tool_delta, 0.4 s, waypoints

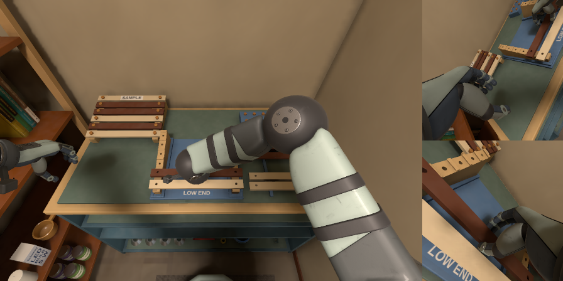R -51 584 363, -1 100 4, 0 -4 100, 27, tips 12 18 105, 20 58 106, 5 58 106, -9 36 47. L -378 414 265, 1 100 1, -34 1 -94, 45, tips 13 -11 104, 18 -68 105, 3 -68 106, -11 -68 102. Base. Head 0 49. Camera 671, 0 75 66, 100 0 0

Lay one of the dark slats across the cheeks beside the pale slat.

R500500500500500500505t500497500i500504500m500504500r500500500 L500500500500500500501t500500500i500500500m500500500r500500500 B500500500 E500499
